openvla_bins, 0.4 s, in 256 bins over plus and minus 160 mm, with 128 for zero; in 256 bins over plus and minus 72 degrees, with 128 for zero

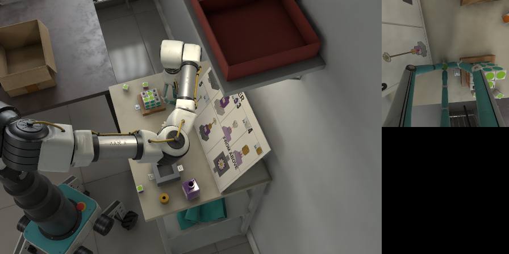R -62 -111 1613, 1 49 87, -95 -28 17, 14, tips 0 -12 198, 13 5 199, -13 6 199. Camera 1389, -1 -49 -87

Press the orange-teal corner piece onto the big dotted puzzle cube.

103 112 89 133 119 101 0 128 128 128 128 128 128 128 128 128
